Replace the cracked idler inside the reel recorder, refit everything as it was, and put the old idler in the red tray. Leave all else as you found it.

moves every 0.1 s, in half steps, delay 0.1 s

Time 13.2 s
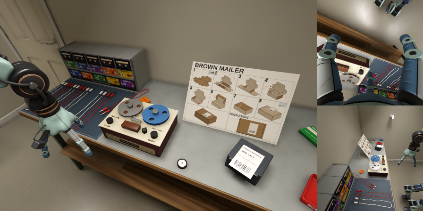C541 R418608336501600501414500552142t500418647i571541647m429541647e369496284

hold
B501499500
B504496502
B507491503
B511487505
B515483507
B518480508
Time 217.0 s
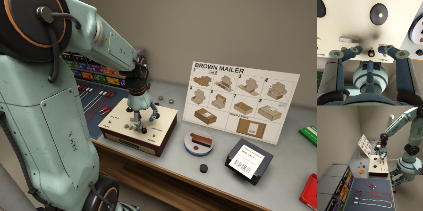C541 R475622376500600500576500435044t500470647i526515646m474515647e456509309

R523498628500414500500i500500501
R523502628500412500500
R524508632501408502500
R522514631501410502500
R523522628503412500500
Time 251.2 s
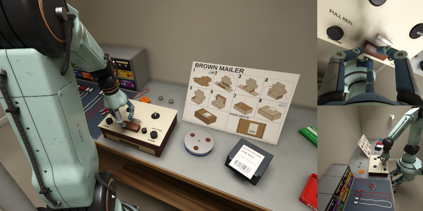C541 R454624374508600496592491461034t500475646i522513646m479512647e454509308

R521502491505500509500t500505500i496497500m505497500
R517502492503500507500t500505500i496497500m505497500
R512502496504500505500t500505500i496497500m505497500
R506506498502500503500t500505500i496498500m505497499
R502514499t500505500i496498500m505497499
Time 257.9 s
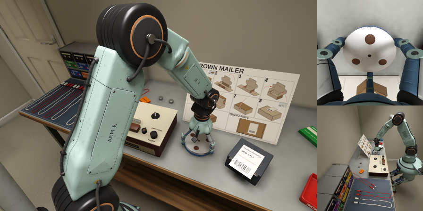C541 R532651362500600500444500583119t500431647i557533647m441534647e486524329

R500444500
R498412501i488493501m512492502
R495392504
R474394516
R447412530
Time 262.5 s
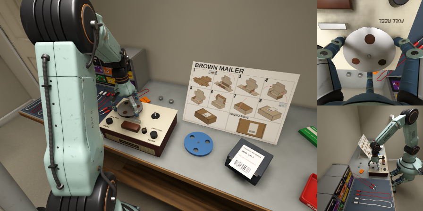C541 R453628404500600498442502581127t500427647i560533647m437535647e454518333

R511452494t500494500i509506500m494504500
R526462487m498502500
R556474471i500501500m501500500
R586478454
R603482443501502502500
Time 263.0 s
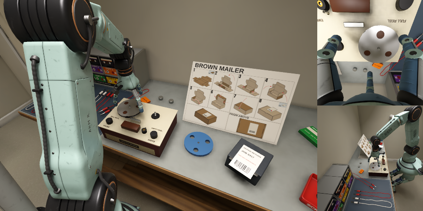C541 R465618398500600498442501581142t500421647i568539647m432539647e457514324

R609486441
R612492438
R612496438
R613500440
R615504439500500497500
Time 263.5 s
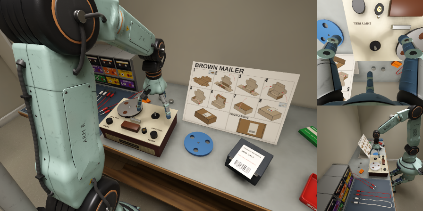C541 R495616382499600499442500582142t500421647i568539647m432539647e461512316

R612512438
R611520440500502497500
R609534444
R603548446
R579568458
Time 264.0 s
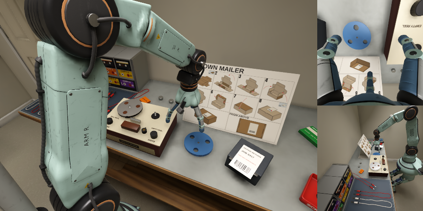C541 R525623366499600500443500582142t500421647i568539647m432539647e471514318

R552584472
R524590486
R507580497
R500560500
R498538501
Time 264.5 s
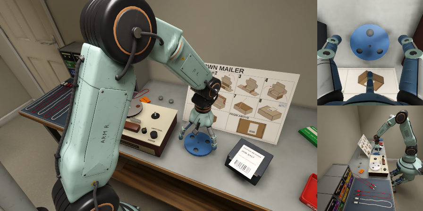C541 R532644363500600499443500582142t500421647i568539647m432539647e482521326

R499520498
R500506500
hold
R500500500501500502500
R500500500
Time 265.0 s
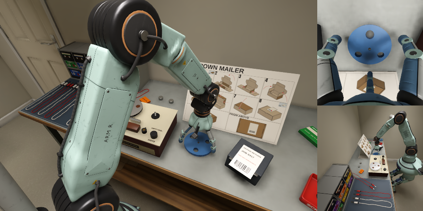C541 R532646363500600500443500582142t500421647i568539647m432539647e483522327

R500500500500500500500
hold
hold
R502510499
R503522498
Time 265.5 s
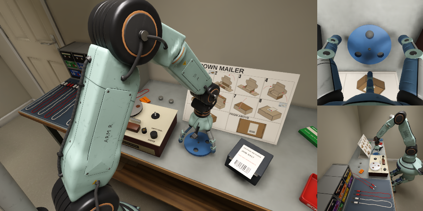C541 R532647363500600500443500582142t500421647i568539647m432539647e484523327

R503530498
R502534499
R500528500
R498518501
R500510500
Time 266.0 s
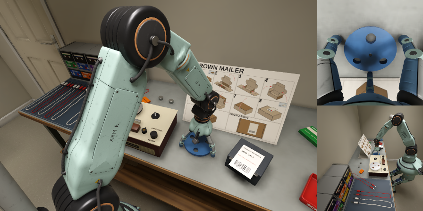C541 R532654362500600500443500582142t500421647i568539647m431539647e487526330

hold
Ri500500499
Ri500500499
Rt500505500i496498500m504498500
R499504498i495497500
Ri495497500
Rt500505500i495497500m505497500
Ri495497500m506497500
Ri494497501m506497501
Rt500504501i494497501m507496501
Ri494497501m507496501
Rt500504500
R499504498t500504500i494497501m507496501
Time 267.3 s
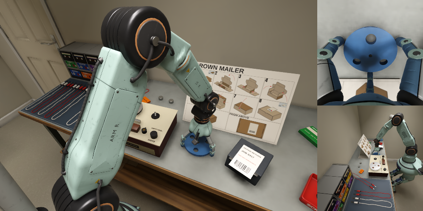C541 R532654362500600500443500582127t500427647i560535646m438536646e487526330

Rt500504500i494497501m507496501
Rt500504500
Rt500500501i497498501m504498502
Rt500504501i492495501m509495502
Rt500508502i486492502m515492503
Rt500511502i484491502m517490502
R499500498m517490502
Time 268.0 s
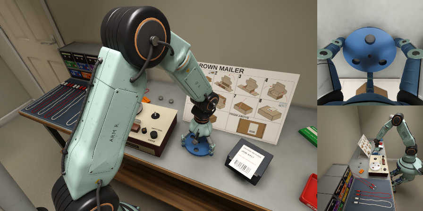C541 R532654362500600501443500582120t500431647i557533646m441534646e487526330

R499482498t500510501
R500454500i487492501
R501418502
R498394501
R488396507
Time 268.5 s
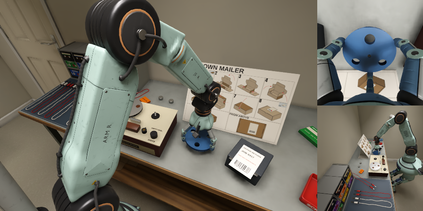C541 R532638362500600500443500582119t500431647i557532647m441534647e480519323

R474410516
R445430534
R418444551
R399464560i487493501m514490501
R396480562
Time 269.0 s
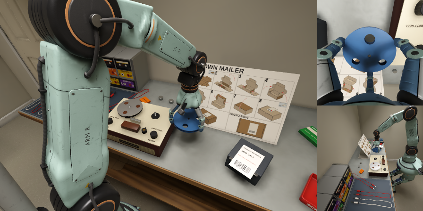C541 R515621372501600500443500582119t500430647i557532647m441534647e466513317

R393490565
R395498564
R406508555
R424514546
R451520529
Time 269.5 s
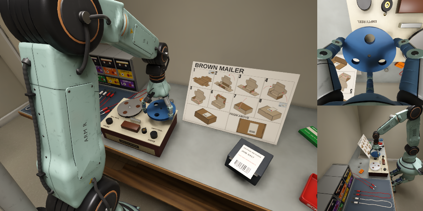C541 R489620387500600500443501582119t500430647i557532647m441533646e461513319

R476522514501498502500
R491514505
hold
R500502500
hold
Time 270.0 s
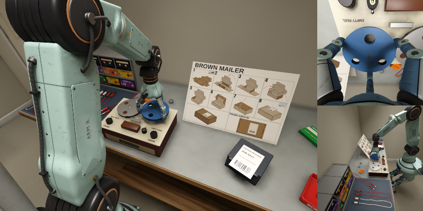C541 R485623389500600500442500582119t500430647i557532647m441533646e461513321

R500500500
hold
R498500501497500500500
R497504502494498499500
R497506502
R500508500
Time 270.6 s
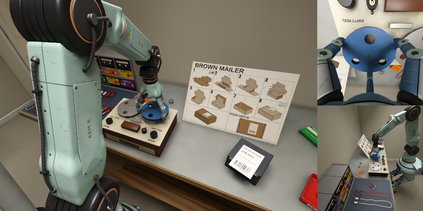C541 R485624389500600498442502581119t500430647i557532647m441533646e461514323

R502510499
R500510500i487492501m513490501
R500508500
hold
hold
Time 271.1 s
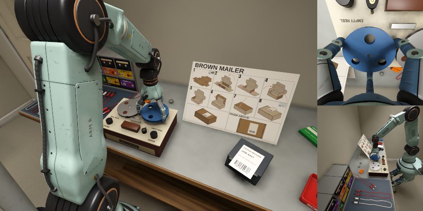C541 R485626389500600498442502581119t500430647i557532647m441533646e462515324

hold
R500506500
R500512500
R500514500
R500514500
R500514500
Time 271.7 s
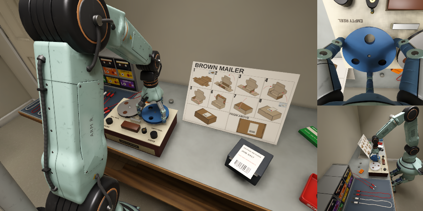C541 R485629389500600498442502581119t500430647i557532647m441533646e462515325

R499512498
hold
R500502500
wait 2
Rt500509501i491494501m511493501
R500498500t500503501i497498501m504497501
Rt500499500i501501500m499500500
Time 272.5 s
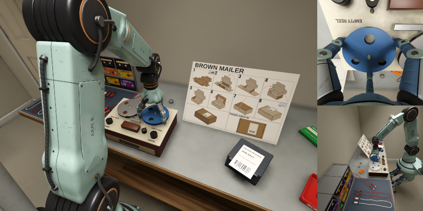C541 R485631389500600498442502581120t500430647i557532647m440533646e462516326

R500496500t500497500i503502500m497501500
R500490500t500495500i504502500m496502500
R500482500t500492500i510506500m493505501
R500478500t500496500i508505500m495505501
R500478500i504503500m498503500
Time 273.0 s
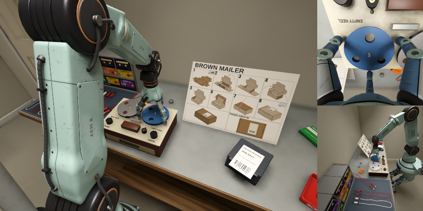C541 R485627389500600498442502581139t500421647i567538647m432538647e462515324

R500488500
Rt500501500m501500500
hold
hold
R502482503t500506500i495497500m505497500
R506466511t500512500i490494500m511494500
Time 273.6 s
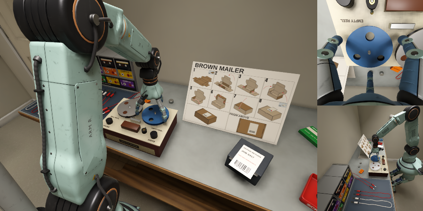C541 R485624389500600498442502581135t500425647i566538647m434538647e461514323

R517474537500498500500i490494500m510494500
R532490572t500507500i491495500m510494500
R544506600500496500500t500505500i491495500m510494500
R551518615503496500500t500504500i491495500m510494500
R552528617503496500500t500506500i491495500m510494500
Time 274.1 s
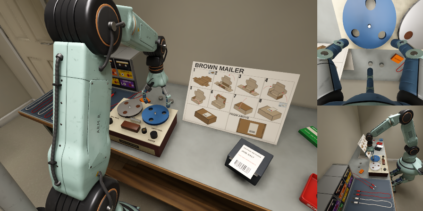C541 R494622409500600498440502580102t500438647i550529647m451528647e467523337

R552536620503496500500t500507500i490494500m510494500
R549548612504496499500t500508500i490494500m510494500
R545564605t500508500i490494500m510494500
R533574573t500509500i490494500m511494500
R519576543504498499500t500508500i489494500m511494500
